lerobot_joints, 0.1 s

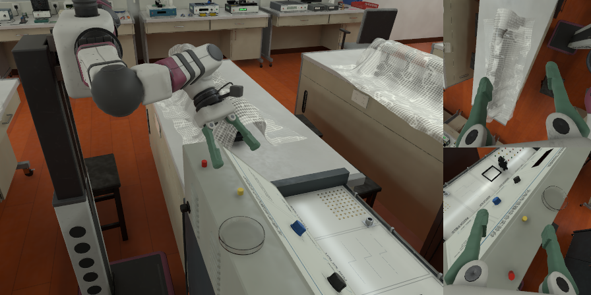R joints 3 94 129 -130 101 101, 336 -475 77, 30 -66 -69, -91 -41 0, 100. L joints 49 122 109 -47 102 -25, 254 292 337, 37 -9 -93, -80 -54 -26, 100. Torso joints 932. Camera 104 -1075 478, 27 81 -52, 95 -30 1
{"right_j1.pos": 3.0, "right_j2.pos": 94.0, "right_j3.pos": 129.4, "right_j4.pos": -130.3, "right_j5.pos": 101.1, "right_j6.pos": 101.5, "right_grip.pos": 100, "left_j1.pos": 49.5, "left_j2.pos": 121.9, "left_j3.pos": 109.4, "left_j4.pos": -47.2, "left_j5.pos": 101.9, "left_j6.pos": -25.0, "left_grip.pos": 100, "t1.pos": 931.6}

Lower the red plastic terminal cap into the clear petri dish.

{"right_j1.pos": 3.2, "right_j2.pos": 95.6, "right_j3.pos": 130.4, "right_j4.pos": -125.9, "right_j5.pos": 100.4, "right_j6.pos": 103.3, "right_grip.pos": 60, "left_j1.pos": 49.8, "left_j2.pos": 121.5, "left_j3.pos": 109.4, "left_j4.pos": -47.4, "left_j5.pos": 102.3, "left_j6.pos": -24.7, "left_grip.pos": 100, "t1.pos": 931.6}
